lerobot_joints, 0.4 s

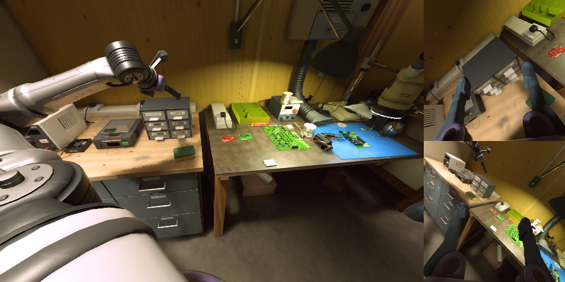R joints 26 28 -1 127 -82 70 -41, 415 -124 271, 22 97 -7, 94 -20 27, 100. L joints 85 100 -61 130 -125 81 45, 423 536 280, 69 46 -55, 39 -88 -25, 100. Torso joints 166. Camera 108 54 450, 63 50 -60, 62 -78 0
{"right_j1.pos": 25.8, "right_j2.pos": 28.0, "right_j3.pos": -0.9, "right_j4.pos": 127.2, "right_j5.pos": -81.6, "right_j6.pos": 70.2, "right_j7.pos": -41.4, "right_grip.pos": 100, "left_j1.pos": 84.6, "left_j2.pos": 100.0, "left_j3.pos": -61.3, "left_j4.pos": 130.2, "left_j5.pos": -124.6, "left_j6.pos": 81.0, "left_j7.pos": 45.4, "left_grip.pos": 100, "t1.pos": 166.3}

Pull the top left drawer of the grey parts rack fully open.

{"right_j1.pos": 25.6, "right_j2.pos": 27.9, "right_j3.pos": -0.9, "right_j4.pos": 127.2, "right_j5.pos": -81.6, "right_j6.pos": 70.2, "right_j7.pos": -41.6, "right_grip.pos": 100, "left_j1.pos": 97.8, "left_j2.pos": 105.9, "left_j3.pos": -80.6, "left_j4.pos": 131.9, "left_j5.pos": -131.7, "left_j6.pos": 80.3, "left_j7.pos": 54.0, "left_grip.pos": 100, "t1.pos": 167.1}
